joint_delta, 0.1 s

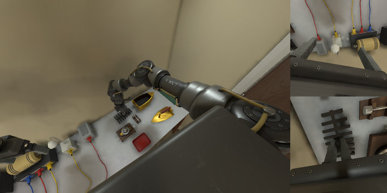R joints 77 2 -121 61 -56 4 50, 558 -90 44, -1 1 -100, -97 -24 1, 12. L joints 115 50 -120 130 -72 6 151, 410 330 300, 0 0 -100, 26 97 0, 110. Torso joints 870. Base. Camera 115 -39 760, 54 -32 -78, -51 -86 0

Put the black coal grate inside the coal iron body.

R508504505514493499506488 B500500500
